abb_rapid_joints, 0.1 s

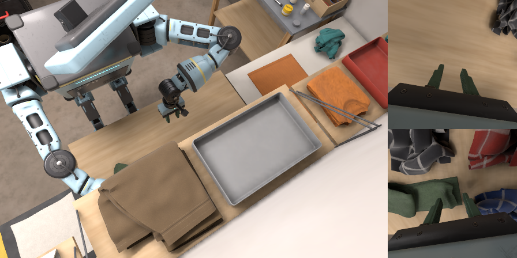R joints 103 5 -99 40 94 -81 -55, 616 -105 795, -13 0 -99, 99 0 -13, 49. L joints 122 55 -114 142 68 -75 90, 349 215 882, 17 0 -99, 1 -100 0, 40. Torso joints 421. Base. Camera 741 -49 1988, -25 27 -93, 53 84 10
T_ROB_R: MoveAbsJ [103.3,5.4,-98.5,40.4,93.8,-81.1,-55.1], vmax, fine, tool0;
T_ROB_R: g_MoveTo 48.7;
T_ROB_L: MoveAbsJ [122.4,55.3,-114.2,142.2,67.8,-75.3,90.5], vmax, fine, tool0;
T_ROB_L: g_MoveTo 40.4;
Set_torso [421.3];
Set_base [0.0,0.0,0.0];

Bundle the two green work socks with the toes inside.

T_ROB_R: MoveAbsJ [101.6,3.0,-98.2,35.1,93.6,-80.7,-57.8], vmax, fine, tool0;
